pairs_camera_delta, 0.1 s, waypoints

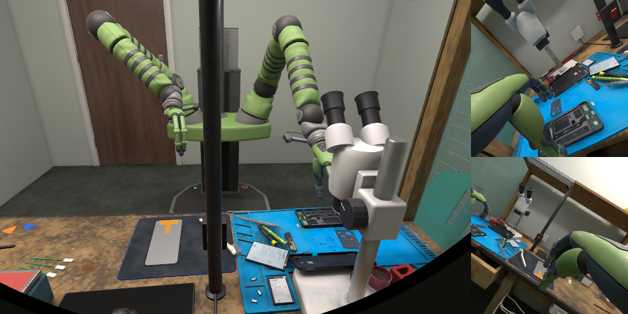R -168 -25 822, 12 97 -19, 19 -21 -96, 30, tips 15 18 147, 23 63 144, 6 63 144. L 248 111 708, 13 99 7, -10 -6 99, 97, tips 15 15 143, 23 -97 144, 6 -97 144. Camera 440, 1 -92 -39

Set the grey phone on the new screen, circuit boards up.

R: position x=-1 y=+0 z=+0 rotation rx=+0.0 ry=+0.0 rz=+0.1 grip=-1 thumb thumb_x=+0 thumb_y=+0 thumb_z=+0 middle middle_x=+0 middle_y=+0 middle_z=+0 | L: position x=-6 y=-44 z=+11 rotation rx=+0.1 ry=+0.1 rz=+0.0 grip=-1 thumb thumb_x=+0 thumb_y=+0 thumb_z=-1 index index_x=+0 index_y=+0 index_z=+0 middle middle_x=-1 middle_y=+0 middle_z=+1
